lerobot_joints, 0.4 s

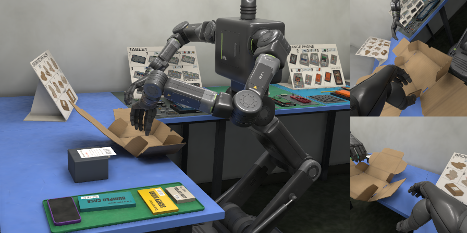R joints 18 86 -51 126 20 -14 82, 377 -255 100, 13 47 -87, 97 11 21, 85, tips 15 -3 124, 21 97 125, 4 96 125, -12 97 122, -27 97 106. L joints 50 35 -42 87 86 -82 -63, 488 148 108, 9 -3 -100, 10 100 -2, 34, tips 15 -23 124, 21 -71 125, 4 -71 125, -12 -72 122, -28 -74 109. Torso joints 284. Base. Camera 1020 1663 623, -38 -88 -28, -92 38 4
{"right_j1.pos": 18.0, "right_j2.pos": 85.6, "right_j3.pos": -50.5, "right_j4.pos": 126.3, "right_j5.pos": 20.4, "right_j6.pos": -14.4, "right_j7.pos": 82.3, "right_grip.pos": 88, "right_thumb_x.pos": 15.1, "right_thumb_y.pos": -3.2, "right_thumb_z.pos": 124.3, "right_index_x.pos": 21.0, "right_index_y.pos": 96.6, "right_index_z.pos": 125.1, "right_middle_x.pos": 3.9, "right_middle_y.pos": 96.3, "right_middle_z.pos": 125.3, "right_ring_x.pos": -12.5, "right_ring_y.pos": 96.9, "right_ring_z.pos": 121.9, "right_little_x.pos": -27.3, "right_little_y.pos": 96.9, "right_little_z.pos": 106.2, "left_j1.pos": 49.9, "left_j2.pos": 35.3, "left_j3.pos": -42.1, "left_j4.pos": 87.0, "left_j5.pos": 85.7, "left_j6.pos": -81.9, "left_j7.pos": -63.2, "left_grip.pos": 35, "left_thumb_x.pos": 15.1, "left_thumb_y.pos": -22.7, "left_thumb_z.pos": 124.2, "left_index_x.pos": 21.1, "left_index_y.pos": -71.0, "left_index_z.pos": 125.2, "left_middle_x.pos": 4.0, "left_middle_y.pos": -71.5, "left_middle_z.pos": 125.4, "left_ring_x.pos": -12.4, "left_ring_y.pos": -72.3, "left_ring_z.pos": 121.8, "left_little_x.pos": -27.7, "left_little_y.pos": -74.0, "left_little_z.pos": 109.0, "t1.pos": 283.6, "forward.pos": 0.0, "left.pos": 0.0, "turn_left.pos": 0.0}

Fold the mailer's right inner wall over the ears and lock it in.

{"right_j1.pos": 18.0, "right_j2.pos": 85.6, "right_j3.pos": -50.5, "right_j4.pos": 126.3, "right_j5.pos": 20.4, "right_j6.pos": -14.3, "right_j7.pos": 82.3, "right_grip.pos": 88, "right_thumb_x.pos": 15.2, "right_thumb_y.pos": -3.1, "right_thumb_z.pos": 124.3, "right_index_x.pos": 21.0, "right_index_y.pos": 97.0, "right_index_z.pos": 125.0, "right_middle_x.pos": 4.0, "right_middle_y.pos": 96.5, "right_middle_z.pos": 125.3, "right_ring_x.pos": -12.4, "right_ring_y.pos": 97.1, "right_ring_z.pos": 121.9, "right_little_x.pos": -27.3, "right_little_y.pos": 97.0, "right_little_z.pos": 106.3, "left_j1.pos": 46.2, "left_j2.pos": 33.4, "left_j3.pos": -43.3, "left_j4.pos": 82.0, "left_j5.pos": 83.1, "left_j6.pos": -77.3, "left_j7.pos": -68.4, "left_grip.pos": 36, "left_thumb_x.pos": 15.2, "left_thumb_y.pos": -22.4, "left_thumb_z.pos": 124.3, "left_index_x.pos": 21.1, "left_index_y.pos": -70.8, "left_index_z.pos": 125.1, "left_middle_x.pos": 4.0, "left_middle_y.pos": -71.4, "left_middle_z.pos": 125.5, "left_ring_x.pos": -12.5, "left_ring_y.pos": -72.1, "left_ring_z.pos": 121.7, "left_little_x.pos": -27.6, "left_little_y.pos": -73.9, "left_little_z.pos": 109.0, "t1.pos": 283.6, "forward.pos": 0.0, "left.pos": 0.0, "turn_left.pos": 0.0}
